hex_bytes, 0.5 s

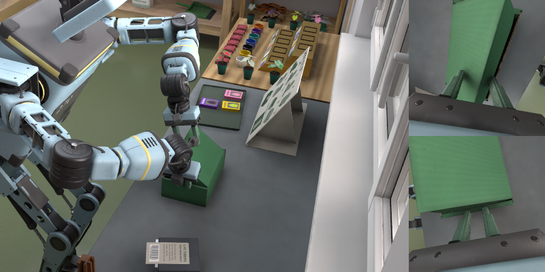R 15 1024 1259, 13 90 41, 96 -1 -27, 24. L 23 968 1411, 27 96 -7, -92 28 27, 51. Base. Camera 1108, 4 55 83, 100 -8 0

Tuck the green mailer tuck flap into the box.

800800800800800800C828028898D8B0E7F67F59A8800800800
